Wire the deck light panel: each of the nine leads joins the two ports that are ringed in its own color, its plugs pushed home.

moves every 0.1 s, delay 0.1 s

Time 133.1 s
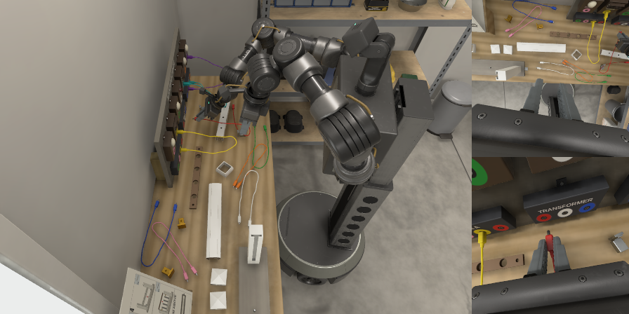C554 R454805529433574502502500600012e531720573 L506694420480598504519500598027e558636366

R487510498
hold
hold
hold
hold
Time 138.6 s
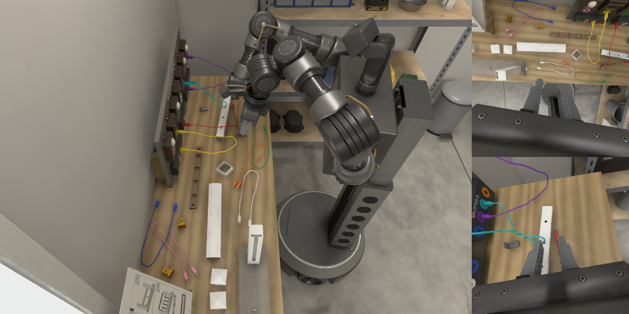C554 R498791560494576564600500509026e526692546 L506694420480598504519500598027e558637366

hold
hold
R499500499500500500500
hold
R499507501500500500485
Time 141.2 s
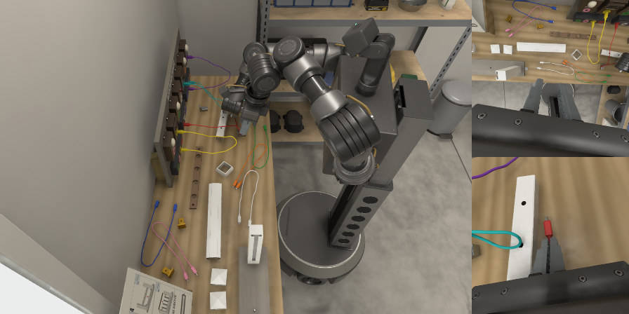C554 R498828566498577564600500503002e522725546 L506694420480598504519500598027e558637366

R509496500
R510498501
R509502501
R506504500
hold
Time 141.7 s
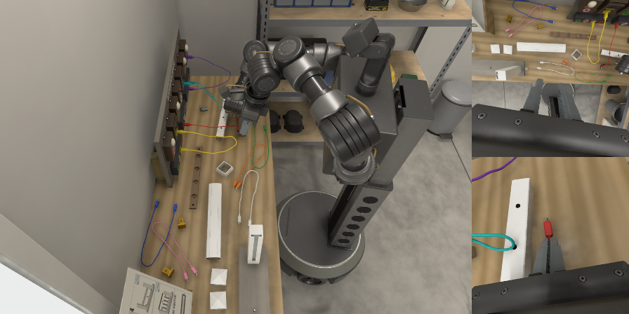C554 R501827566498577564600500503002e522724548 L506694420480598504519500598027e558637366

hold
hold
hold
hold
hold
R500501500
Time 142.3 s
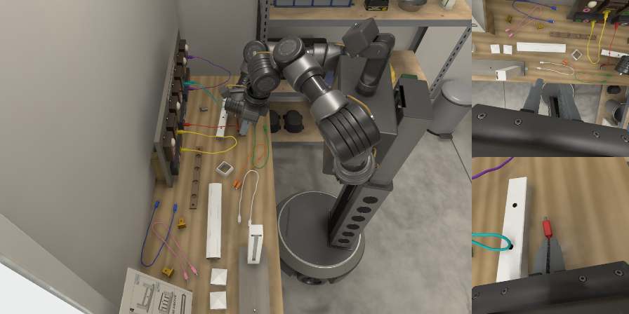C554 R502828566498577564600500503002e523724548 L506694420480598504519500598027e558637366

hold
hold
hold
R500501500500499501524
R501499500
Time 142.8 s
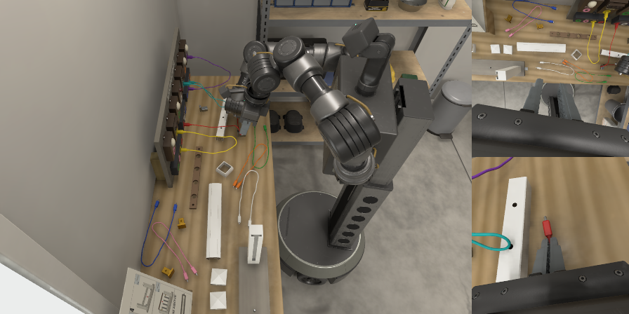C554 R502828566498577564600500503002e522725548 L506694420480598504519500598027e558637366

R501492501
R500484503
R499482509
R500489516
R500499518
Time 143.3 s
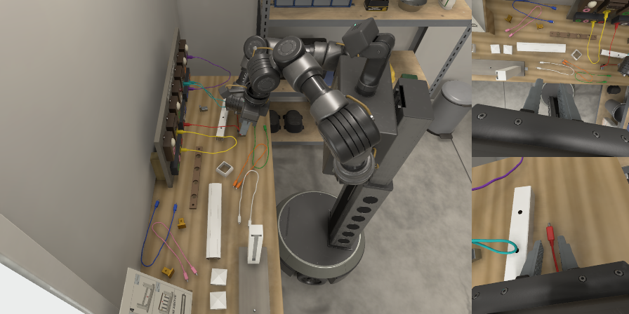C554 R502823568497577564600501504026e523721550 L506694419480598504519500598027e558637366

R499509515
R499514508
R499515504e502518505
R500510500e502516505
hold
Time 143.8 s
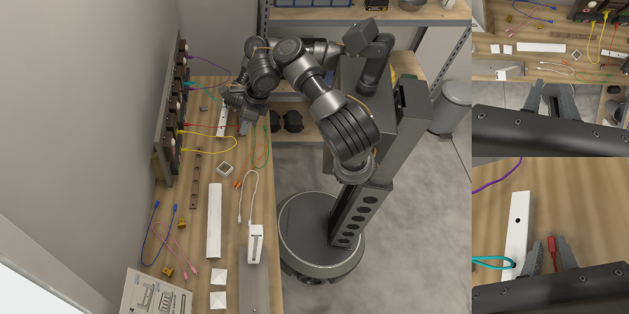C554 R502828573497576564600500504026e524723554 L506694420480598504519500598027e558637366

hold
hold
hold
R501500500500500500474
hold
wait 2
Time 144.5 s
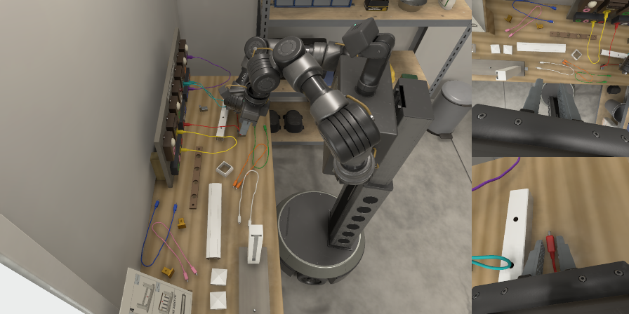C554 R502828573497576565600500504022e524726555 L506694420480598504519500598027e558637366

hold
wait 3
R499483500500496500500
R498465500500491500500
R497448499500487500500
R498443498500485500500e508448514
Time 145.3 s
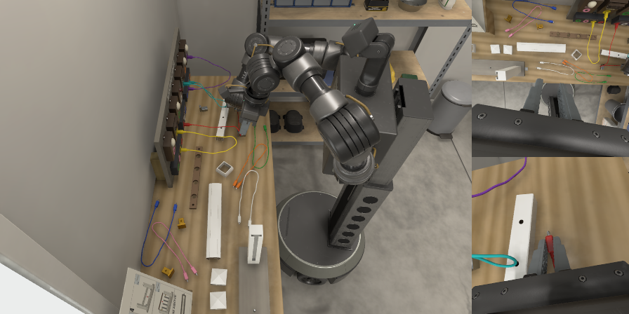C554 R501822573494576564600501509012e525720557 L505694420480598504519500598027e558637366

R498439498501484500500e511444512
R498439497501484500500e515443513
R496439494501484499500e517446510
R493440489500483499500e519449507
R489444480500482500500e518452499
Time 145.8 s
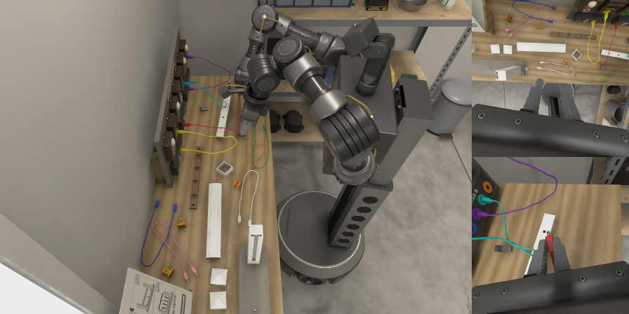C554 R500793572477576561594500535012e531694564 L506694420480598504519500598027e558637366

R486450470500482500500e516452485
R482458460501482500500e511458474
R478466453501482500500e506469471
R475475448500483500500e501482473
R472482446500483500500e497490473
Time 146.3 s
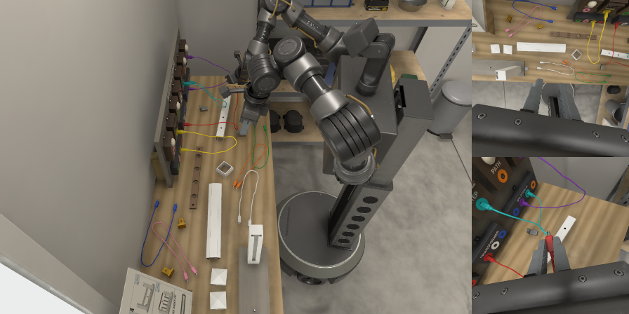C554 R493770556460576552579500562012e537673556 L506694420480598504519500598027e558637367

R470492446500483501500e493498472
R468500446500482501500e489509476
R467510448500483501500e485519479
R466517449500483500500e484523479
R466522451500483500500e484525477
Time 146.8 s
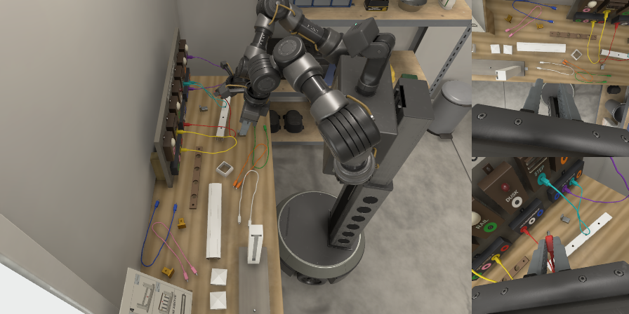C554 R480766533448575540560500580012e533674544 L506694420480598504519500598027e558637366

R467525453500483501500e485529482
R469529457499483501500e485533488
R472534463499484501500e485540496
R477539472499484501500e486543504
R481545479500485501500e488546508
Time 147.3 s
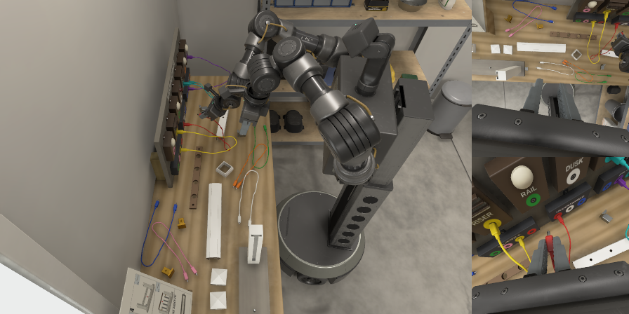C554 R463778510439575524536499593012e526688535 L506694419480598504519500598027e558637366

R486546488500486501500e491545514
R489546493500487501500e494544517
R491546496499487501500e497545522
R491544497499488500500e499544520
R487536499500491500500e500540514
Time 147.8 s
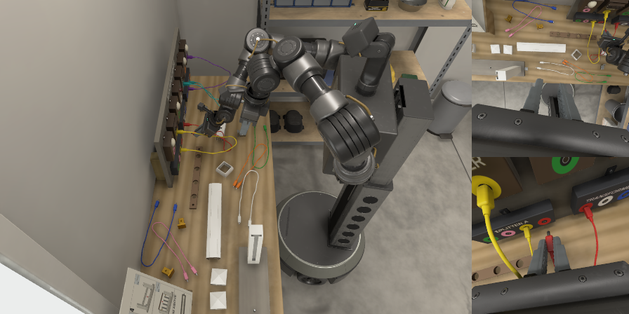C554 R455801501434575507510500599012e522710541 L506694419480598504519500598027e558636366

R484525500500494500500e501531508
R488514500
hold
hold
hold
